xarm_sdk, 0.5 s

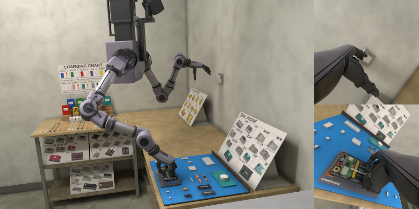R 298 -436 40, 0 0 -100, 98 17 0, 4, tips 15 33 109, 22 60 110, 5 43 74, -11 40 65, -27 38 59. L 480 345 444, 35 24 -91, -93 1 -35, 96, tips 15 12 123, 26 -105 124, 5 -106 125, -16 -106 122, -40 -102 103. Base. Camera 474 -1578 665, -18 96 -22, 98 17 -5
right.set_servo_cartesian([298.3, -435.8, 39.9, -180.0, -0.1, 100.0])
right.set_gripper_position(39)
right.move_thumb(15.1, 32.5, 108.6)
right.move_index(22.1, 60.3, 110.1)
right.move_middle(5.0, 43.5, 73.9)
right.move_ring(-11.3, 39.9, 65.2)
right.move_little(-27.1, 37.6, 59.0)
left.set_servo_cartesian([480.1, 345.1, 444.3, -158.6, 13.2, -85.7])
left.set_gripper_position(850)
left.move_thumb(15.0, 12.0, 123.1)
left.move_index(25.9, -105.4, 124.4)
left.move_middle(5.0, -106.2, 125.3)
left.move_ring(-16.1, -106.3, 121.7)
left.move_little(-39.7, -102.0, 103.2)
base.move(0.0, 0.0, 0.0)

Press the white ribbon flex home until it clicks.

right.set_servo_cartesian([298.5, -442.6, 49.9, -180.0, -0.1, 98.4])
right.set_gripper_position(0)
right.move_thumb(15.1, 37.6, 108.6)
right.move_index(21.5, 53.2, 110.2)
right.move_middle(5.0, 43.5, 74.1)
right.move_ring(-11.4, 39.9, 65.3)
right.move_little(-27.1, 37.7, 59.1)
left.set_servo_cartesian([480.1, 345.3, 444.3, -158.7, 13.2, -85.7])
left.move_thumb(15.0, 11.9, 123.1)
base.move(0.0, 0.1, 0.0)
